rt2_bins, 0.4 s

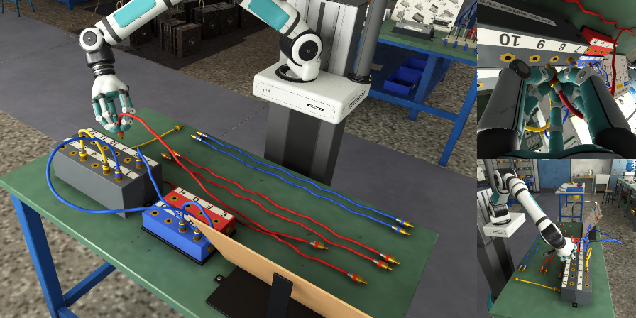R 637 -259 188, 26 56 -79, 43 67 61, 14, tips 0 -21 144, 15 -5 146, 8 9 145, -7 8 145, -13 -4 146. Base. Camera 1290 560 798, -70 -44 -57, -57 82 6

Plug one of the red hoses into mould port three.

0 188 128 126 123 119 127 255 128 128 128 128 128 128 128 128 128 128 128 128 128 128 128 128 128 128
